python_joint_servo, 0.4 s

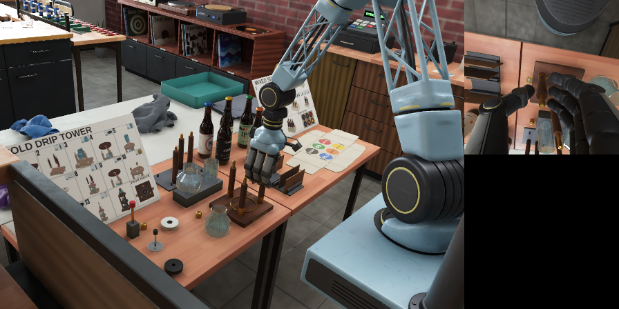R joints 28 30 15 127 -18 26 -98, 554 -134 123, 0 0 -100, -16 99 0, 27, tips 0 -26 175, 30 23 178, 0 24 178, -30 24 178. Torso joints 504. Base. Camera -95 791 772, 58 -67 -46, -72 -69 10
arm.servo_j([0.493, 0.517, 0.267, 2.208, -0.311, 0.446, -1.713])
arm.gripper.move(0.027)
arm.move_thumb(0.000, -0.026, 0.175)
arm.move_index(0.030, 0.023, 0.178)
arm.move_middle(0.000, 0.024, 0.178)
arm.move_ring(-0.030, 0.024, 0.178)
torso.move(0.504)
base.move(0.000, 0.000, 0.000)

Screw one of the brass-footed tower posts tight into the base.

arm.servo_j([0.674, 0.556, 0.478, 2.208, -0.543, 0.489, -2.366])
arm.gripper.move(0.025)
arm.move_thumb(0.000, -0.025, 0.176)
arm.move_index(0.030, 0.022, 0.178)
arm.move_middle(0.000, 0.022, 0.178)
arm.move_ring(-0.030, 0.022, 0.178)
